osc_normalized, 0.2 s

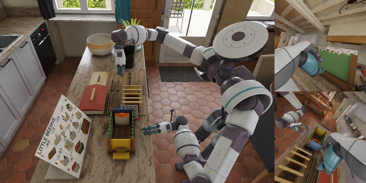R 664 -249 1257, 0 -1 -100, 17 99 -1, 9, tips 24 37 133, 26 79 135, 9 54 93. L 541 73 1027, 92 -19 -35, -38 -71 -60, 20, tips 22 -38 153, 30 -78 154, 6 -78 155. Base. Camera 712 767 1986, -12 -74 -66, -99 14 2

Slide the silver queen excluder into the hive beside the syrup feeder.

[0.000, 0.000, 0.000, 0.000, 0.000, 0.000, 0.86, 0.000, 0.000, 0.000, 0.000, 0.000, 0.000, 0.000, 0.000, 0.000, -0.042, -0.309, -0.019, 0.000, 0.000, 0.000, 0.67, 0.000, 0.000, 0.000, 0.000, 0.000, 0.000, 0.000, 0.000, 0.000, 0.000, 0.000, 0.000]
